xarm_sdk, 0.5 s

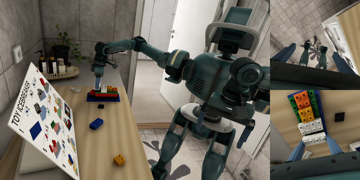R 262 -580 102, 6 -8 -99, 77 64 -1, 62. L 438 79 222, 0 0 -100, 0 -100 0, 110. Base. Camera 957 57 562, -78 -43 -45, -53 84 12
right.set_servo_cartesian([262.4, -579.9, 101.9, -179.4, 5.8, 129.5])
right.set_gripper_position(482)
left.set_servo_cartesian([438.1, 78.7, 222.5, 180.0, -0.1, 0.0])
left.set_gripper_position(850)
base.move(0.0, 0.0, 0.0)

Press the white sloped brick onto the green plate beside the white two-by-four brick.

right.set_servo_cartesian([261.7, -579.3, 93.3, -179.4, 5.8, 132.5])
right.set_gripper_position(420)
left.set_servo_cartesian([438.0, 78.8, 222.4, 180.0, -0.1, 0.0])
base.move(-0.1, -0.3, 0.0)
